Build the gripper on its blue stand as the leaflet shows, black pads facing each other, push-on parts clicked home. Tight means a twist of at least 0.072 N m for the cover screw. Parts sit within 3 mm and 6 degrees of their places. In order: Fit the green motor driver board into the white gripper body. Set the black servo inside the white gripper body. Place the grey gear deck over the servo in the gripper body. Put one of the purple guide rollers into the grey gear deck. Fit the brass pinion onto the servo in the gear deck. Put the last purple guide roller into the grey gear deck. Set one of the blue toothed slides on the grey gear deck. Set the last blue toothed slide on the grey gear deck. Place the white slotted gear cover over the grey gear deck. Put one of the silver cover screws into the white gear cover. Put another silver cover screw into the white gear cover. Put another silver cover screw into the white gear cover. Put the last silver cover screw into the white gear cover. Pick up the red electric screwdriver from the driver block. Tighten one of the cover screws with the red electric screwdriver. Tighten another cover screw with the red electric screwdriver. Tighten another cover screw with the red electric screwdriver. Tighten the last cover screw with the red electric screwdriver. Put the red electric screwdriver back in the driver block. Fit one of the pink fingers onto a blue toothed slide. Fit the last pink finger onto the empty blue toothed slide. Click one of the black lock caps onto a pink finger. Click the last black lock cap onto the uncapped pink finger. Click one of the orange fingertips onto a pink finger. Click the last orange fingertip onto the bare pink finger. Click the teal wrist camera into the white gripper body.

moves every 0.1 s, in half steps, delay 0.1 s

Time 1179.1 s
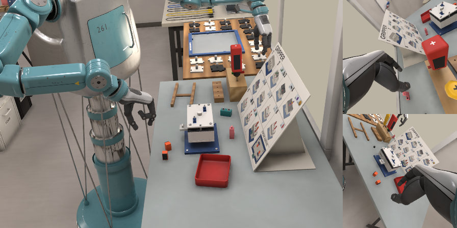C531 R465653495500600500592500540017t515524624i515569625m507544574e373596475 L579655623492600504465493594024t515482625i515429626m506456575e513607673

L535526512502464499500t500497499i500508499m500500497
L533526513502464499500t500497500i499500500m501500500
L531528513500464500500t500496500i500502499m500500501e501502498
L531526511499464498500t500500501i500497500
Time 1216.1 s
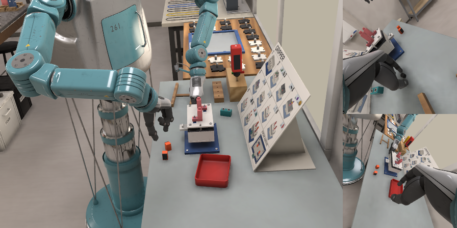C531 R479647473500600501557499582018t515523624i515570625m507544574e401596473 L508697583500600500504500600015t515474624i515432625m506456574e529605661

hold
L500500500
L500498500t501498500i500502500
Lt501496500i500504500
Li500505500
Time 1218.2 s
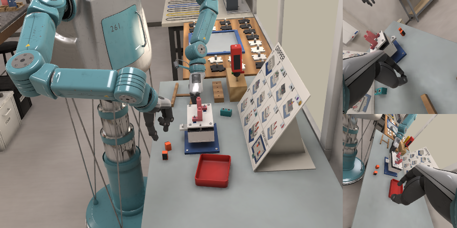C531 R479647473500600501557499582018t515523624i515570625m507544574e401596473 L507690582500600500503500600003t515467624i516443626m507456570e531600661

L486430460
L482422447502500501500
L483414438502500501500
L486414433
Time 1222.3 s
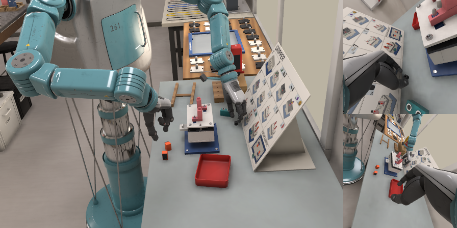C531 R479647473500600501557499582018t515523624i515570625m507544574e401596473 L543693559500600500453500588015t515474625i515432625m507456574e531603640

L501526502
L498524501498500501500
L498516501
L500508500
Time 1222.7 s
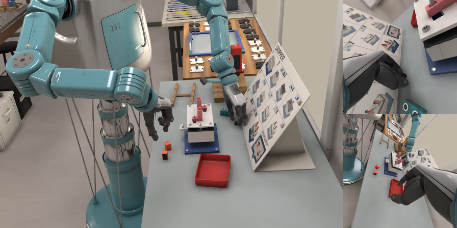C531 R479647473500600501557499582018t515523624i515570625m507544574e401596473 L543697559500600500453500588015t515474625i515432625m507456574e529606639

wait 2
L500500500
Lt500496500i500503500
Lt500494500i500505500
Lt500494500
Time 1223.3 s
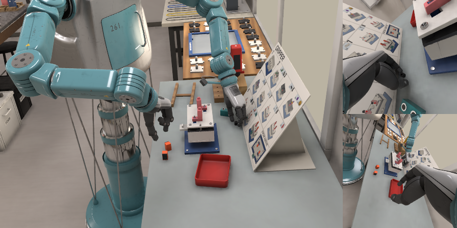C531 R479647473500600501557499582018t515523624i515570625m507544574e401596473 L543697559500600500453500588013t515473625i515434625m507456574e529606639

Lt500494500i500505500
Lt500495500i500505500
Lt500495500i500505500
Lt500494500i501505500
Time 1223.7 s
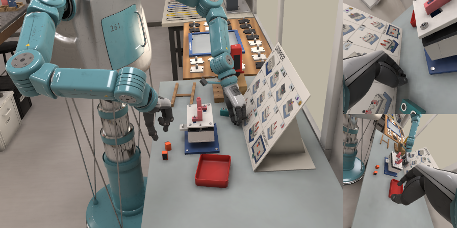C531 R479647473500600501557499582018t515523624i515570625m507544574e401596473 L543697559500600500453500588004t515467625i515440626m507456574e529606639

Lt500498499i500501499
Lt501496498i501504498m500500498
Lm500500497
Lt500495499i500505499m500500497
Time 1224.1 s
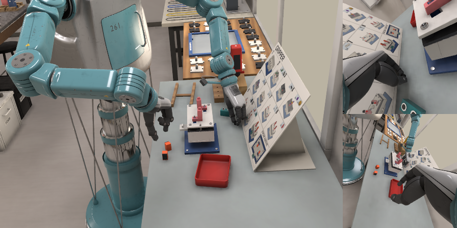C531 R479647473500600501557499582018t515523624i515570625m507544574e401596473 L543697559500600500453500588002t515465624i516441625m507456573e529606639

Lm500500497
hold
hold
hold
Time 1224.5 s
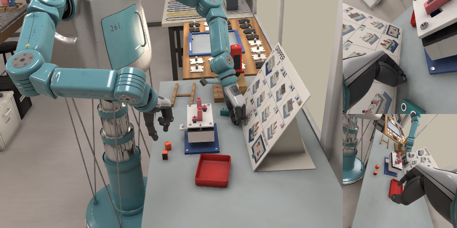C531 R479647473500600501557499582018t515523624i515570625m507544574e401596473 L543697559500600500453500588002t515465625i516441626m507456570e529606639

L500480500
L499458498
L491448490500504500500
L480448483501508502500
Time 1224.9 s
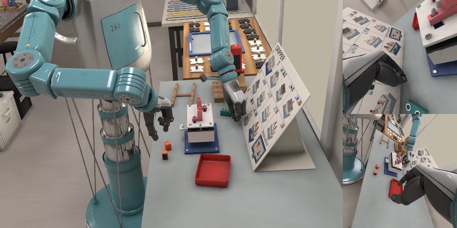C531 R479647473500600501557499582018t515523624i515570625m507544574e401596473 L542690558500600499454501589002t515465625i516441626m507456570e531602641

L465438469499510502500e515456487
L452428460499514502500
L444422454501516502500
L442418453501518504500
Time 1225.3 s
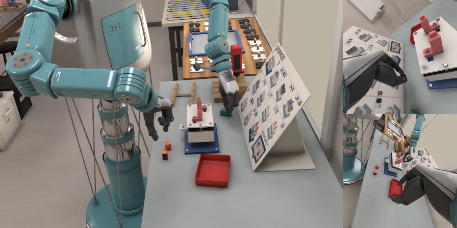C531 R479647473500600501557499582018t515523624i515570625m507544574e401596473 L534678552499600499461501592002t515465625i516441626m507456570e533595639

L442416453501518502500
L442416455501520502500e504444465
L441418458501520502500e501442462
L441422458500520500500e497448463
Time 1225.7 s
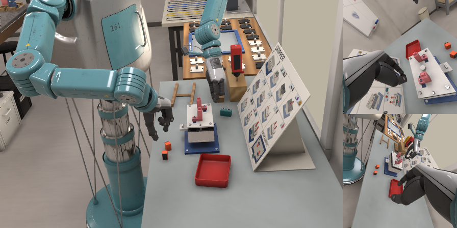C531 R479647473500600501557499582018t515523624i515570625m507544574e401596473 L520658541497600499476500597002t515465625i516441626m507456570e535581630

L444434461500518500500e495456462
L447448464500516500500e490464461
R500500500 L453474469500512500500e489482464
L460498473500512500500
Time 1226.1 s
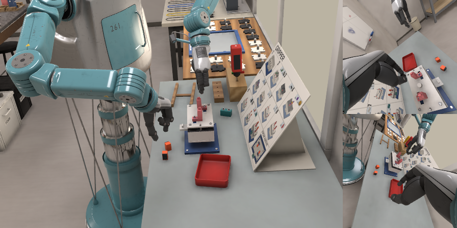C531 R479647473501600501557499582018t515523624i515570625m507544574e401595473 L509646534498600500488500599002t515465625i516441626m507456570e533574622

L469534482500512500500
L479556486499514498500
L487568491499516498500
L495566497499514498500
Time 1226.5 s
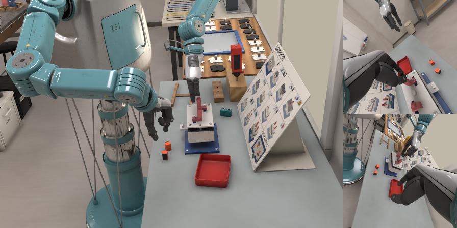C531 R479647473500600501557499582018t515523624i515570625m507544574e401596473 L503657530499600500498500600002t515465625i516441626m507456570e530580617

L498554501499510498500
L500540500499506498500
L500520500e496508495
L500506500
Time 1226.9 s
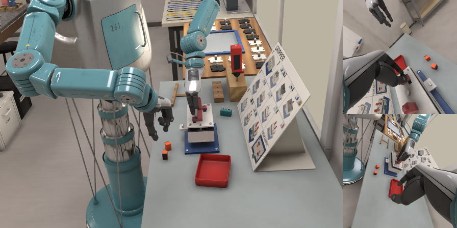C531 R479647473500600501557499582018t515523624i515570625m507544574e401596473 L503666531500600500504500600002t515465625i516441626m507456570e529586615

hold
hold
L504504499501500504500
L508506498500500508500
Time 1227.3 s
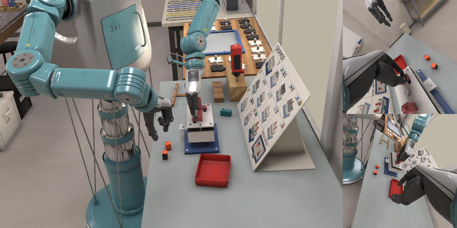C531 R479647473500600501557499582018t515523624i515570625m507544574e401596473 L503666530499600500503500600002t515465625i516441626m507456570e529585615

hold
L504500499
hold
hold
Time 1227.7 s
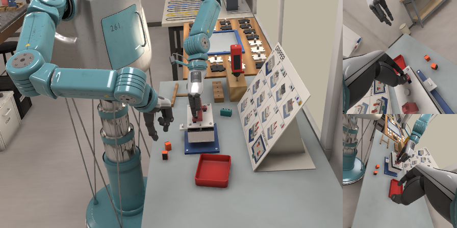C531 R479647473500600501557499582018t515523624i515570625m507544574e401596473 L504666530496600500504500600002t515465625i516441626m507456570e529585615

L500502500502500499500
L500502500502500501500
L500504500
L500506500
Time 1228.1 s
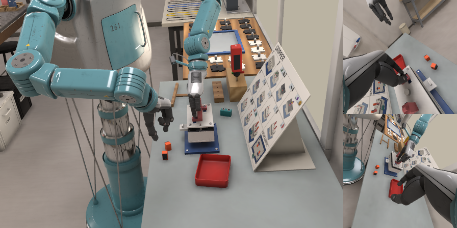C531 R479647473500600501557499582018t515523624i515570625m507544574e401596473 L504667530496600501504499600002t515465625i516441626m507456570e529585615

L500506500
L500504500
L500504500
hold
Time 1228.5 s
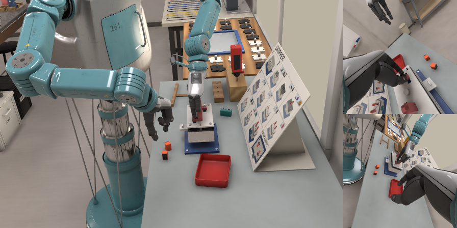C531 R479647473500600501557499582018t515523624i515570625m507544574e401596473 L504667530496600501504499600002t515465625i516441625m507456570e528585614

hold
L500496500
L500488500
L500490500
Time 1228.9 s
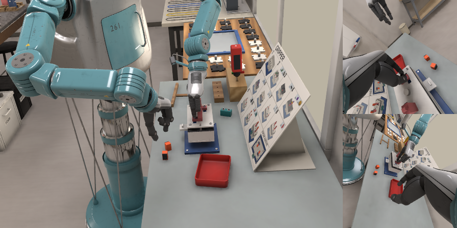C531 R479647473500600501557499582018t515523624i515570625m507544574e401596473 L504666530496600501504499600002t515465625i516441626m507456570e529585615

hold
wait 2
L500502500
L500504500
hold
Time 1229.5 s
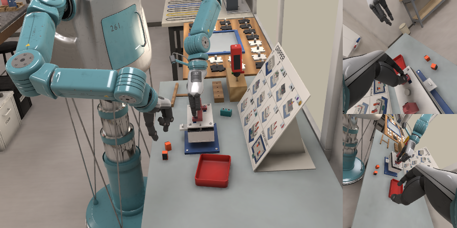C531 R479647473500600501557499582018t515523624i515570625m507544574e401596473 L504666530496600501503499600002t515465625i516441626m507456570e529585615

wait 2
L498502501
L498504501502500501500
hold
L502502499
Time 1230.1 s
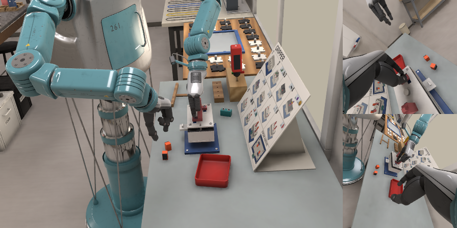C531 R479647473500600501557499582018t515523624i515570625m507544574e401596473 L504667530495600502504498600002t515465625i516441626m507456570e528585614

L500504500
L500506500
hold
L500506500
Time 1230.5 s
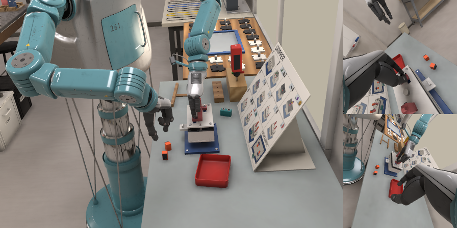C531 R479647473500600501557499582018t515523624i515570625m507544574e401596473 L504667530495600502504498600002t515465625i516441625m507456570e528585614

hold
hold
hold
L501496502
